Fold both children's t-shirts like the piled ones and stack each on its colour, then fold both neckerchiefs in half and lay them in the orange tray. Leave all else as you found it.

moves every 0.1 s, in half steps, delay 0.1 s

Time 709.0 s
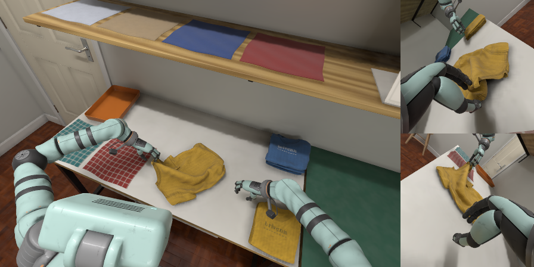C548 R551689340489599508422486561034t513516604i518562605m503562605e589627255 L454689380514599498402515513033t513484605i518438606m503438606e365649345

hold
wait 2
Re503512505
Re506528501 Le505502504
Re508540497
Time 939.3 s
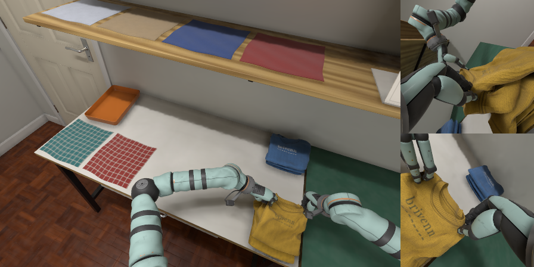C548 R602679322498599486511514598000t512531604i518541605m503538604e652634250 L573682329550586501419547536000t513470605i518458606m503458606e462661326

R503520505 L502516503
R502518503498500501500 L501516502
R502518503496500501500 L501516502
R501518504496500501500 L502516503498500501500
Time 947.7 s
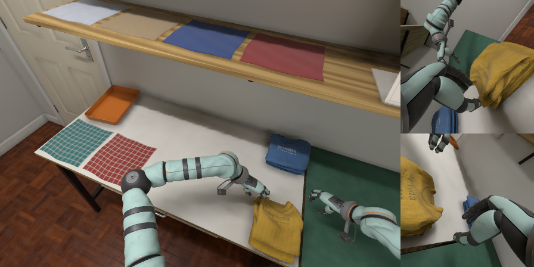C548 R615678325499598521454480587030t513518605i518561606m503561605e661639231 L560677334526596508409522535030t513482604i518440605m503440605e457646326

R518484469500468493500 L492490495502498506500
R510488479499480496500 L495492496
hold
hold
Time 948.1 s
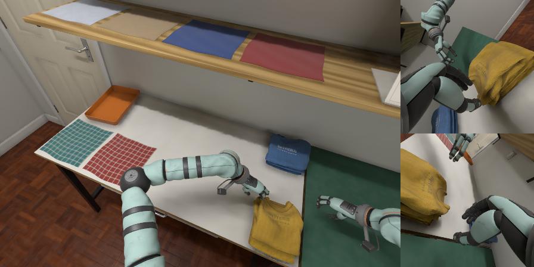C548 R619675319498598521436482575030t513518605i518561606m503561605e662638225 L558675333523597509408518535030t513482604i518440605m503440605e457643325

hold
hold
hold
B500503500
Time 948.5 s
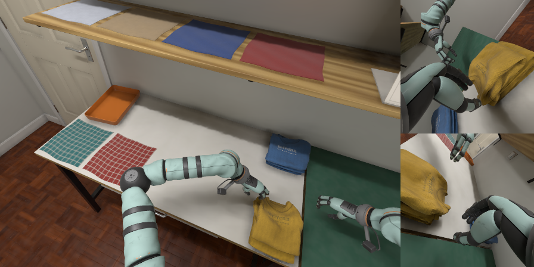C548 R619675319498598521436483575030t513518605i518561606m503561605e662638225 L558675333523597509408518535030t513482604i518440605m503440605e457643326

B500509500
B500515500
B500521500
B500527500
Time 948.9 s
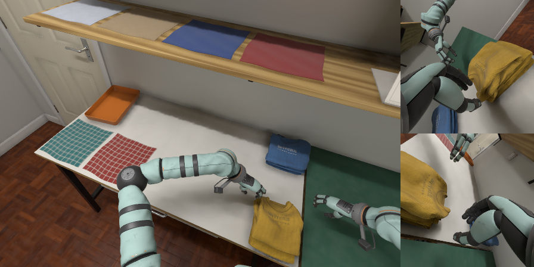C548 R615675321498598521436483575030t513518605i518561606m503561605e659638227 L554675335522597510408518535030t513482604i518440605m503440605e453643327

B500533500
B500538500
B500543500
B500548500
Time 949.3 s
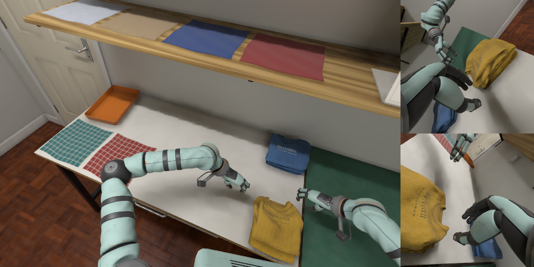C548 R598675328498598521436483575030t513518605i518561606m503561605e641638234 L538675342522597509408518535030t513482604i518440605m503440605e435643334

B500553500
B500557500
B500560500
B500563500
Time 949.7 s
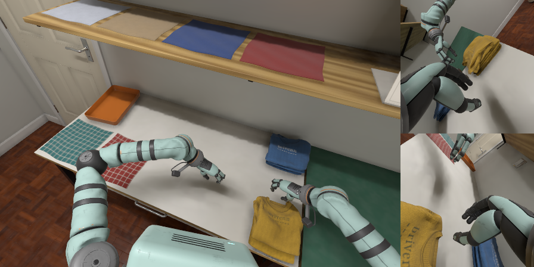C548 R578675336498598521436483575030t513518605i518561606m503561605e624638241 L517675350523597509408518535030t513482604i518440605m503440605e418643341

B500566500
B500568500
B500569500
B500570500
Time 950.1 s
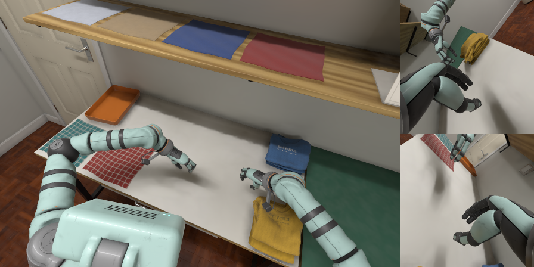C548 R547675349498598521436483575030t513518605i518561606m503561605e590638255 L486675363523597509408518535030t513482604i518440605m503440605e384643355

B500571500
B500571500
B500570501
B500569501
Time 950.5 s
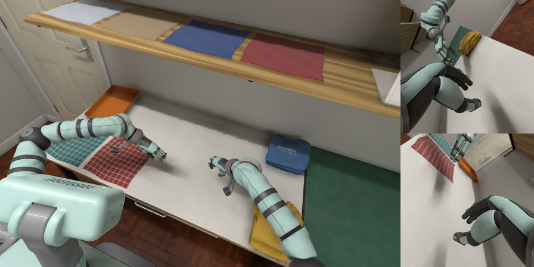C548 R521675359499598521436483575030t513518605i518561606m503561605e568638264 L460675374523597509408518535030t513482604i518440605m503440605e362643364

B500568500
B500566500
B500563500
B500560500
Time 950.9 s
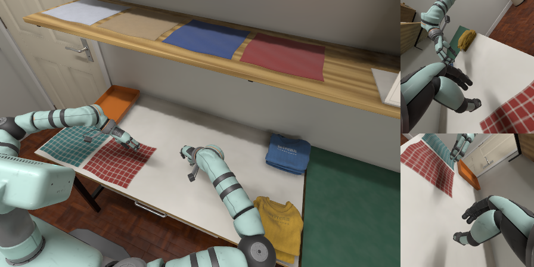C548 R492675371499598521436483575030t513518605i518561606m503561605e539638276 L432675385523597509408518535030t513482604i518440605m503440605e333643376

B500556500
B500552500
B500547500
B500542500
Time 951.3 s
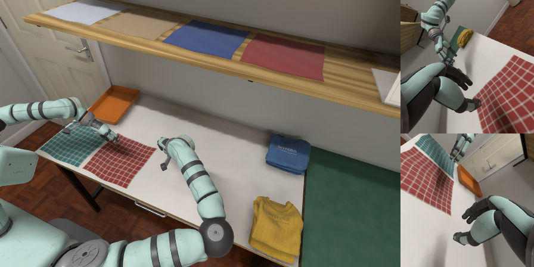C548 R467675381499598521436483575030t513518605i518561606m503561605e511638288 L406675396523597509408518535030t513482604i518440605m503440605e305643388

B500538500
B500533500
B500526500
B500520500
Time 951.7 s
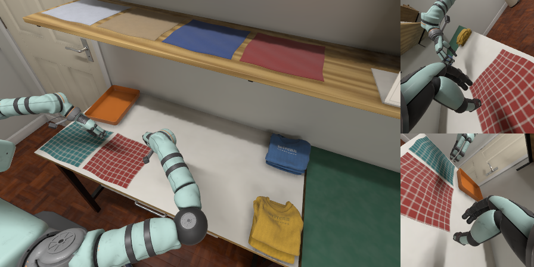C548 R453675387499598521436483575030t513518605i518561606m503561605e497638293 L392675401523597509408518535030t513482604i518440605m503440605e291643393

B500515500
B500509500
hold
hold
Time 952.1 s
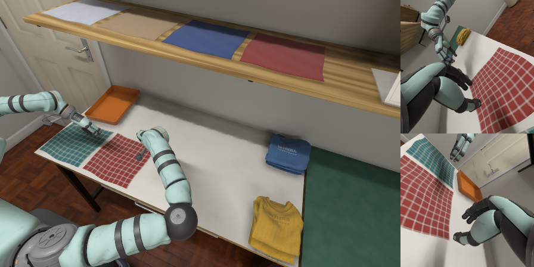C548 R449675389499598521436483575030t513518605i518561606m503561605e493638295 L389675403523597509408518535030t513482604i518440605m503440605e287643395

hold
hold
hold
R498506511496492498500 L517506475498502504500
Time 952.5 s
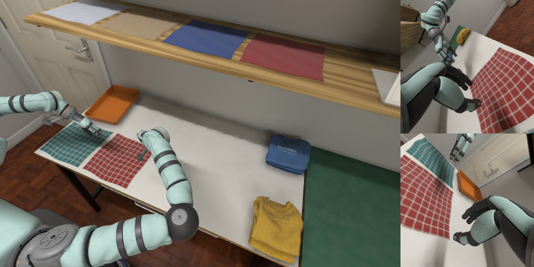C548 R450675388498598521436483575030t513518605i518561606m503561605e493638295 L389675403523597509408518535030t513482604i518440605m503440605e287643395

R501516523491484497500 L539514450497502509500
R505520526489484498500 L550518441496502512500
R505520526489484498500 L550516441496502512500
R502518525491482497500 L545514442496502512500
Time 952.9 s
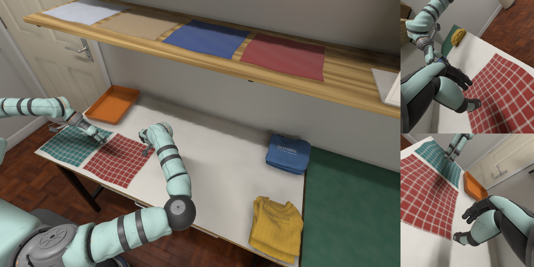C548 R450679393498599514428489568030t513518605i518561606m503561605e492641302 L398679393516599506407512536030t513482604i518440605m503440605e296643397

R501518523491482497500 L544514443495502510500
R501518523491484497500 L545516442495504510500
R500518526491484497500 L547516443495504510500
R503518527489484498500 L547516443495502510500
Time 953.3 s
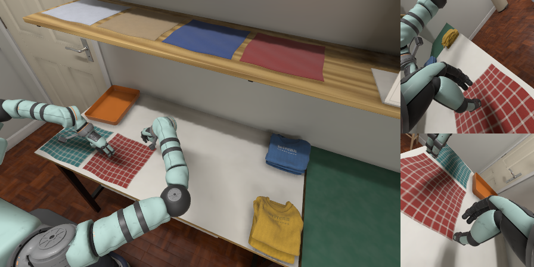C548 R451684399499600506419495558030t513518605i518561606m503561605e488645312 L408683380506600502407505537030t513482604i518440605m503440605e310641399

R502518525491484497500 L545516444497502509500
R500520519495486496500 L537522454497502507500
R498524511499490498500 L531526468
R497526509500492500500 L527528473e536514493
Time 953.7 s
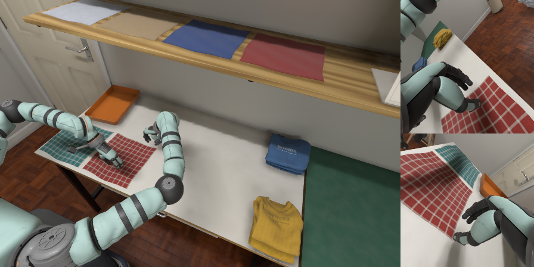C548 R452689404500600500413500549030t513518605i518561606m503561605e482648322 L418688369500600500408500539030t513482604i518440605m503440605e325641397

R497524509502492499500 L529528474
R497526509502492499500 L530528473
R497526509499492498500 L530528473
R497526509499492498500 L527530473
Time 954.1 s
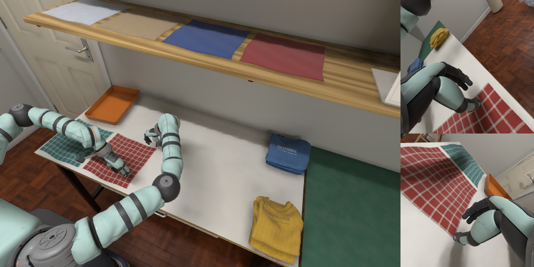C548 R452697407500600500409500542030t513518605i518561606m503561605e478653327 L426696363500600499408500539030t513482604i518440605m503440605e336645395

R497522509502492499500 L526528474
R496512505 L516514485
R497502499500498500500
L496496498
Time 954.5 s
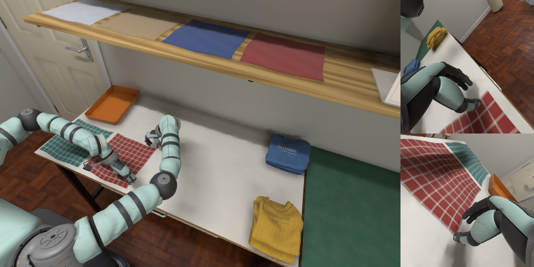C548 R452701409500600500408500539030t513518605i518561606m503561605e476655329 L430701359500600499408500539030t513482604i518440605m503440605e340648393

hold
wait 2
R497496499
L496496501
R494496499
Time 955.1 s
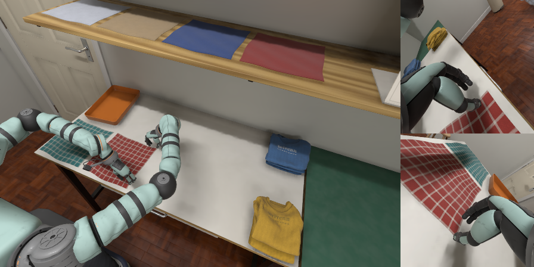C548 R452701409500600500408500538030t513518605i518561606m503561605e475655329 L430701359500600500408500538030t513482604i518440605m503440605e340648393

hold
hold
hold
R498504497 L499506498
R498512497 L499514498
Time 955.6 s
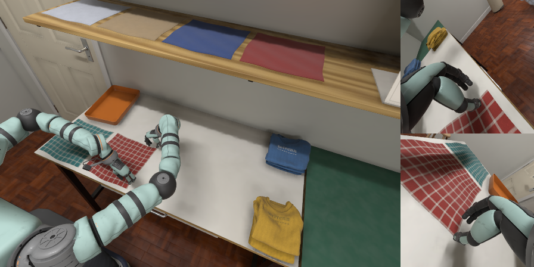C548 R451701409500600500408500538030t513518605i518561606m503561605e475655330 L430700360500600500408500538030t513482604i518440605m503440605e340648393

R497514495 L497514499
R497514495 L497514499
R499514496 L499514498
R499514496 L499514498
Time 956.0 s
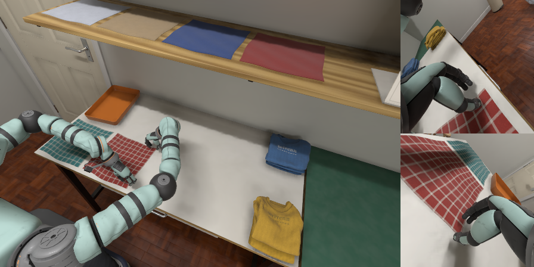C548 R451704408500600500408500538030t513518605i518561606m503561605e475657329 L430704360500600499408500539030t513482604i518440605m503440605e340650393

R498512497 L498512497
R496508498 L496508498
R496506498 L497506499
R498504497 L497506499
